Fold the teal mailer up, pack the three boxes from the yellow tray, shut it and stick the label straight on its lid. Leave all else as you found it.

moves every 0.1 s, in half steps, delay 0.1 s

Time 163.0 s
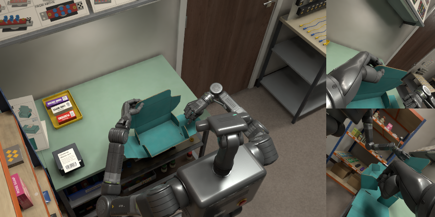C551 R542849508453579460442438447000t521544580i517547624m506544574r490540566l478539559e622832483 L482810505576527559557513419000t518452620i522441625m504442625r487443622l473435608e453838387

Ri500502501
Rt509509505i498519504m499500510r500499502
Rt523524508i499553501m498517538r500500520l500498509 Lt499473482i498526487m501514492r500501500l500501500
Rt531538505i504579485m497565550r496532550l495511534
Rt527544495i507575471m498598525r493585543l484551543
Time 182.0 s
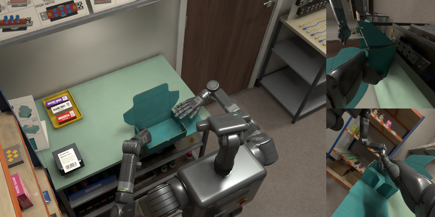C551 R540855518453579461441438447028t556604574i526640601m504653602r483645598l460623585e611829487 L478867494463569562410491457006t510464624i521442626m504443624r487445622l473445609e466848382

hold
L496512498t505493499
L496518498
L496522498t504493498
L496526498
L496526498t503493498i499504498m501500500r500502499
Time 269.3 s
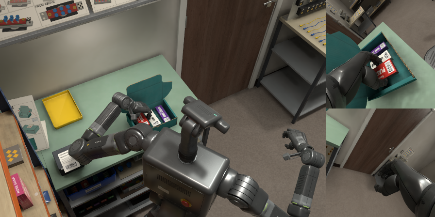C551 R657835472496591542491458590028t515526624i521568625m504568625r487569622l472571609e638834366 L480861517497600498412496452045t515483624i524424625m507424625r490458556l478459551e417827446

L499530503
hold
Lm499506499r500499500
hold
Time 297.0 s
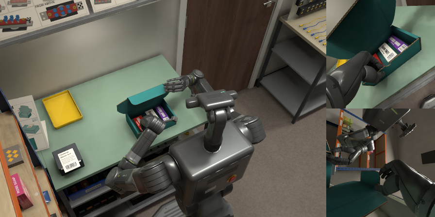C551 R512820543402497478519438424032t516525624i521573625m504570625r487571622l472573610e588834508 L493859503499600504537504407000t515459623i520448625m502449624r488451622l473450609e458843421

R546490530460492493500t499497500i501503500
R543492530461496492500t500493501i500504501m500506501r500506500l500506500
R537498528459498488500t500494500i500502501m500506500l500505500e528508496
R525502524461500484500t500495500e531512489
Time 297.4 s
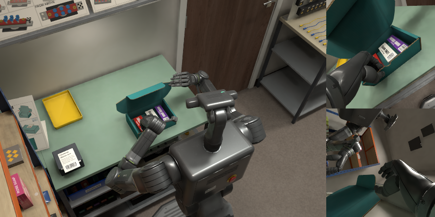C551 R521819549403496476517417447044t515518624i521578625m504576625r487577622l472579610e591834508 L493859503499600504537504407000t515460623i520448625m502449624r488451622l473450609e458843421

R517504520462502482500e535518487
R512506516464504481500
R512506516464504481500
R512506516463504479500e525522477
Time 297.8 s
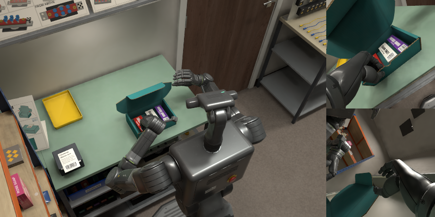C551 R524820552403502478506406466046t515517624i521577625m504577625r487578622l472579610e597837505 L493859503499600504537504407000t515459623i520448625m502449624r488451622l473450609e458843421

R511504517463504479500e520520475
R511506517463504479500
R511506517464504481500
R512506519464504481500
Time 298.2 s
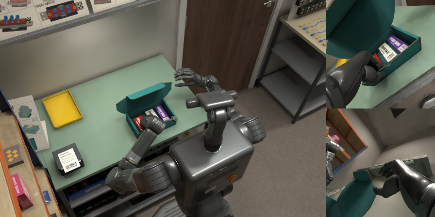C551 R527822555403511478490401493046t515517624i521577625m504577625r487578622l472579610e602841501 L493859503499600504537504407000t515459623i520448625m502449624r488451622l473450609e458843421

R511506517464504481500
R511506517463506479500
R511508517464504478500
R512506519464504481500
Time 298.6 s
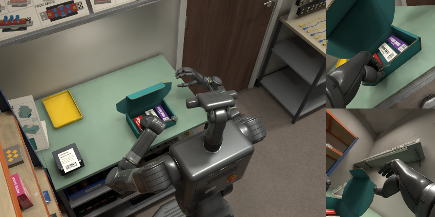C551 R529823558404518477478403515046t515517624i521577625m504577625r487578622l472579610e609842499 L493859503499600504537504407000t515459623i520448625m502449624r488451622l473450609e458843421

R510506520464504481500
R509506518463504479500e545490500
R509506518463504479500e548484505
R507508519463504479500
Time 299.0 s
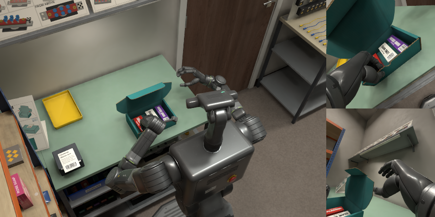C551 R532825562407525474467414538046t515517624i521577625m504577625r487578622l472579610e617840499 L493859503499600504537504407000t515459623i520448625m502449624r488451622l473450609e458843421

R499510520464504481500
R489512519464506481500
R480514520464506481500
R477516520463504479500
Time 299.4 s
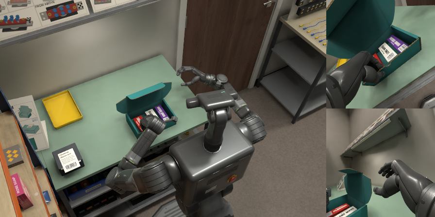C551 R531827565409530470458431559046t515517624i521577625m504577625r487578622l472579610e621837501 L493859503499600504537504407000t515459623i520448625m502449624r488451622l473450609e458843421

R475516521464504481500
R475516521464504481500
R477516520464506481500
R477516520463506479500
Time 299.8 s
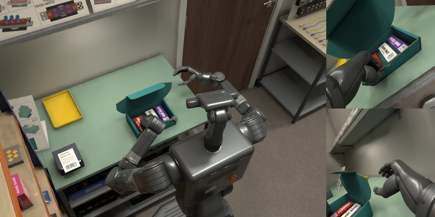C551 R526831569412533465452453574046t515517624i521577625m504577625r487578622l472579610e623832505 L493859503499600504537504407000t515459623i520448625m502449624r488451622l473450609e458843421

R477518520463506479500
R476518522463504479500e498458534
R475516521464504481500e494458535
R476516522464504481500
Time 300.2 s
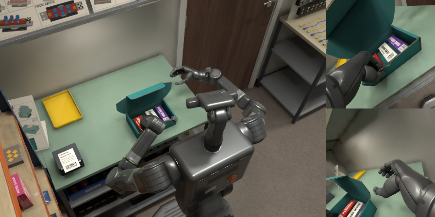C551 R523834573416534459450480584046t515517624i521577625m504577625r487578622l472579610e622824511 L493859503499600504537504407000t515459623i520448625m502449624r488451622l473450609e458843421

R477516520464504481500
R483512514474504486500
R490504506487502491500
hold
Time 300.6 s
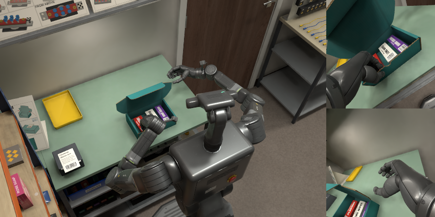C551 R520837575418534454451500587046t515517624i521577625m504577625r487578622l472579610e619820516 L493859503499600504537504407000t515459623i520448625m502449624r488451622l473450609e458843421

hold
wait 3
R496500500
hold
hold
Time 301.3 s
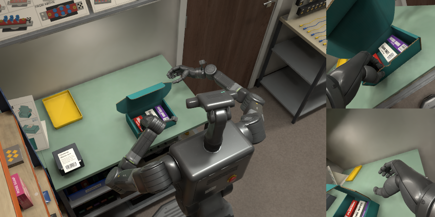C551 R519837575418534454451500587046t515517624i521577625m504577625r487578622l472579610e619819516 L493859503499600504537504407000t515460623i520448625m502449624r488451622l473450609e458843421

R497500499
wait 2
R472498475504500502500
R451496450508500505500
R462498434
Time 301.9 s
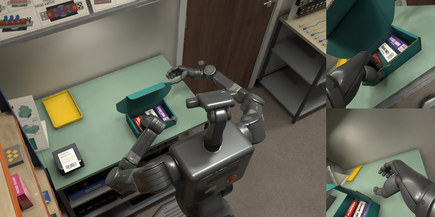C551 R515837571418534455451497587046t515517624i521577625m504577625r487578622l472579610e619821515 L493859503499600504537504407000t515460623i520448625m502449624r488451622l473450609e458843421

R493498438
R513502439
R508502435500498500500e547494484
R494502435e534492490
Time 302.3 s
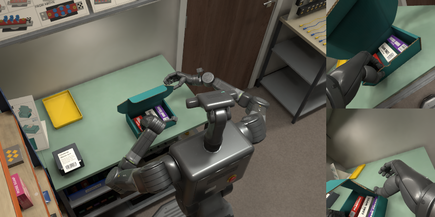C551 R515837560417534456451496587043t515519624i521577625m504577625r487578622l472579610e628821511 L493859503499600503537504407000t515460623i520448625m502449624r488451622l473450609e458843421

R479502437t501496501l500501500e521490496
R467502448t501495501
R460500459t501498501i500497500m500498500r500497500l500498500
R458500472t501502500i500498500m500499500
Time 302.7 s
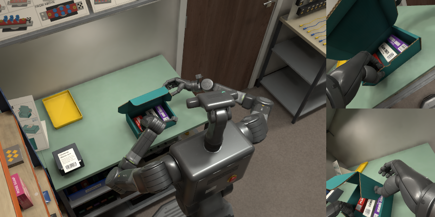C551 R511837550418534455451496587043t514519624i521577626m504577625r487577622l472579610e630820511 L493859503499600504537504407000t515459623i520448625m502449624r488451622l473450609e458843421

R464500481t502510499i500495500m500498500r500495500l500495500
R468498487t503523495i499489498m500495499r500496500l500496500
R474498493t503526493i499486497m500493499r500496500l500495500 L500520496
R476500496t503531487i499482495m500490497r500496500l500496500
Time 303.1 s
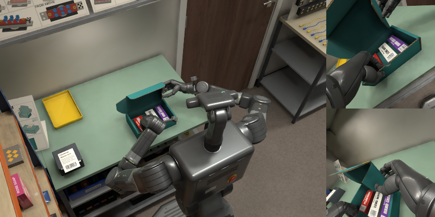C551 R506837547418534455451496587021t516535622i521569625m504572624r487572622l472574610e627819513 L493859503499600504537504407000t515459623i520447625m502449624r488451622l473450609e458843421

R478500495t503523490i500484495
R478500495t502519492i500481494m500490498r500496500l500496500
R481498496t502514494i500481494m501491498r500495500l500495500
R485498495t502514494m501491499r500494500l500494500
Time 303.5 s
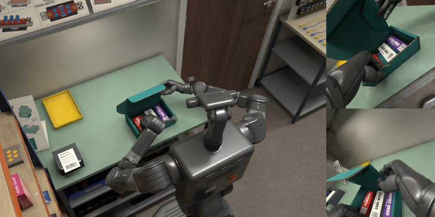C551 R502837547417534455451496587000t516547618i521561622m504564623r487567622l472569610e624819514 L493859504499600504537504407000t515459623i520447625m502449624r488451622l473450609e458843421

R487500494t502517491i499483494m501491498r500494500l500495500
R488502493t502520490i499482494r501494498l500496500
Rt502516492i499486495m500493497
R495502492t501506498i500496499m500498499r500499499l500501500
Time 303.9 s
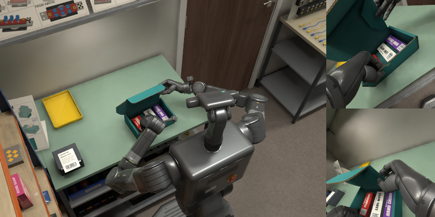C551 R502837548417534456451495587000t516546619i521560623m505562624r488564622l472564610e623819515 L493859504499600504538504407000t515459623i520447625m502449624r488452621l473450609e458843421

R501502490t500501500i500499500m500499500r499500500
R506502491t500500499i501500500m500501500r500501500l500503500
R512502492t500502499i501498499m500499499r500499500l500501500
R517502496t501501499i500499499m500499499r500499500l500501500
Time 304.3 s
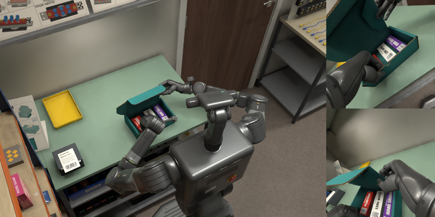C551 R503837547417534455451495587005t516544619i521562624m505565624r488567622l472566610e625819514 L493859504499600504538504407000t516459623i520447625m502449624r488452621l473450609e458843421

R522502500t501500499i500500499m500500499r500500499l500503500
R526500507t500489502i500508500m500507500r500506499l500510500
R531500516t500488503i500505501m500503500r500503499l500505500
R542500528t500480503i500511501m500508500r500507499l501508500
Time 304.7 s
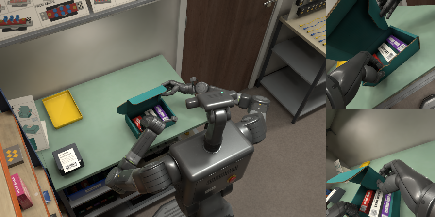C551 R507837547418534455451495587019t516536621i521569624m505571624r487572622l472573610e628820512 L493859503499600504537504407000t515459623i520447625m502449624r488451622l473450609e458843421

R551500539t500481503i499514501m500511500r500507500l501507500
R552498552t499487502i499515500m500508501r500505500e515504490
R544498557t499493501i500505500m500502501e505502497
R526498540i500496500
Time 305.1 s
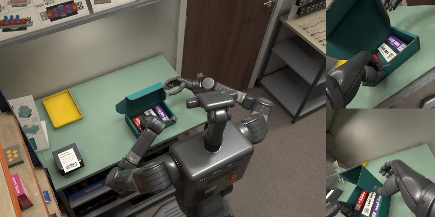C551 R517837556418534455451496587048t515518624i521584625m504579625r487577622l473580610e631821510 L493859503499600504537504407000t515459623i520447625m502449624r488451622l473450609e458843421

Rt500499500
hold
hold
R502496477509500487500t500502500i500498500m500497500r500497500 L500514496t504470485i500518492m502506497r501504498
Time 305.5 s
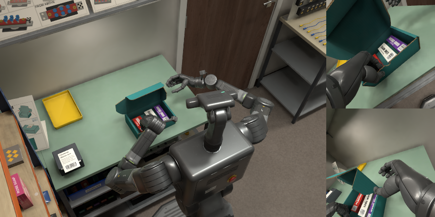C551 R518837558418534455451496587045t515517624i521577625m504577625r487577622l473580610e631821510 L493859503499600504537504407000t515459623i520447625m502449624r488451622l473450609e458843421

R509494454517498475500t500508500i500493500m500492500r500492500l500494499 L500508496t501489496i500506498m501502499r500501499
R512492438522496467500t500511500i500488500m500489500r500489500l500490499 L500502496t500501500i501500500m500499500r500499500l500499500
R513492432522496467500t500504500i500498500m500499500r500495500l500493500 L498492494t500501500i502499500r500499500l500498500
R513492432522496467500t501518495i500491498m500496498r500496500l500494500 L504468495500494500500t500502500i501498500m499499500r500498500l500497500
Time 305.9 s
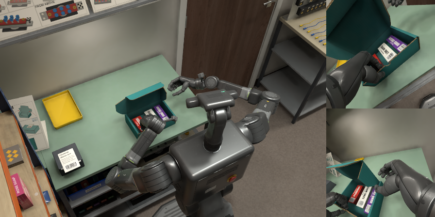C551 R521837549427554459448495585028t515526624i521568625m505568625r487568622l473571609e638808513 L493859503499600502537502407000t515461624i520445626m503447624r488450622l473449609e458843422

R513490432522496467500t500501500i500497500m499497500r500498500 L504438495502488499500t500499500i500500499r500499500l500499500
R512492433523498466500t501508498i500494499m500496499l500497500e514466503 L490418492504490495500t500502499i500497499m499497499r500497500l500497500
R513492435523498466500t502517494i500489497m500493498 L465420482506496487500t500509500i500491500m500490500r500489500l499488500
R510492434523498466500t500498501i500501500m500500501 L432440472512498478500t500515501i501485501m500485501r500482501l499484500
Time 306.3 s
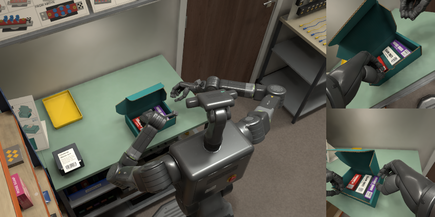C551 R524837536441574467446494584013t516536622i521562624m504565624r487566622l473568609e642800514 L491846502502600505542503410006t515464623i520442625m502444623r488446622l472445609e457841426

R509492432521496465500t500507498i500496499m500497500 L410466463517498468500t500519501i501482500m501483501r499480500l499480500
R509492432521496465500t498486505i500506503m500502502 L400482459519498464500i501486500m502485501r500487500l501484500
R508494435523496466500 L400486462521498463500r500490499l501488500
R493502441523496466500 L406486475521498463500
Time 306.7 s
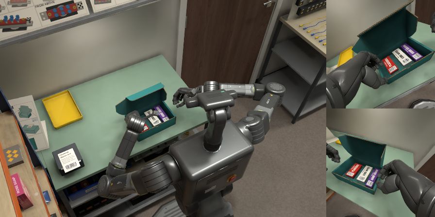C551 R526836524460589478443495582017t515532624i521564625m504564625r487566622l473568609e639799516 L474841496525596516544504410042t515482624i521424625m504425625r487426622l472423610e448841406

R472510449522496467500 L410488489521498463500
R448520460521496465500 L417492511521498463500t500501500
R431528466521498465500 L420496527523496462500
R423532469523498466500e344514531 L425498539523496462500
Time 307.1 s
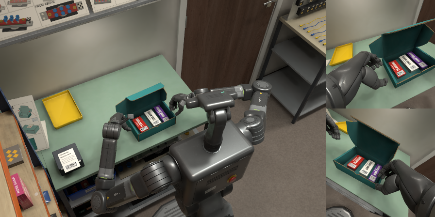C551 R519840517482598491440496580022t514528625i521565626m504565625r487566622l473568609e619804523 L459838497547583529546505412045t515483624i521423625m504424625r487423621l473420610e446840394

R426536469523498469500t501501500m500499500r500499500l500499500 L426498540523496462500
R447556477516498478500 L428498539521496463500
R474578486509498487500t500503500i500498500m500498500r500497500l500497500 L431498540521496463500
R496580493t500506498i500496499m500499499 L435498547521498463500
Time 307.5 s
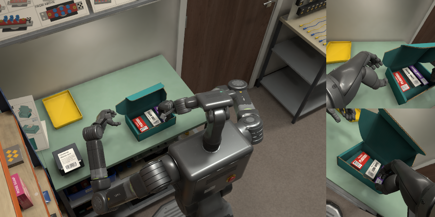C551 R508850513498600502439497579020t515530625i521565626m504564625r487565622l472567609e598808524 L445838506566563541549505413045t515483624i521423625m504424625r487423621l473420610e448841397

R503560498t500501500i500498500m500499500 L441498557521498463500
R503534501500500500500i500499500m500499500 L448498578521496463500
L458500591521496465500
R501500497 L478500569514498477500
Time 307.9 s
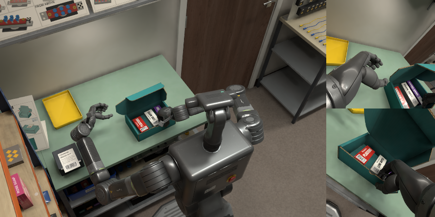C551 R508859513499600502438498579017t515531625i521562626m504563625r487563622l472565609e598812523 L435837520578539549551504414045t515483624i521423625m504424625r487423621l473420610e450840412

L492498531
Rt500501500
Rt500504500i500496500m500497500r500497500l500497500
Rt500506500i500494500m500495500r500495500l500495500
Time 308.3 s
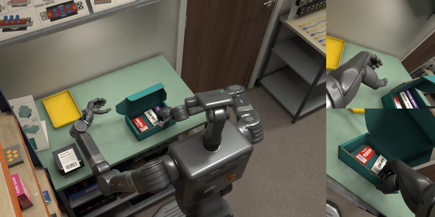C551 R508859512499600502438498579015t515532625i521562626m504562625r487563622l472564609e598812523 L434837524580534550552504415045t515483624i521423625m504424625r487423621l473420610e451840416

Rt500506500i500494500m500495500r500495500l500495500
Rt500506500i500494500m500495500r500495500l500495500
Rt500505500i500494500m500495500r500495500l500495500 L503498501
Ri500494500m500495500r500495500l500495500
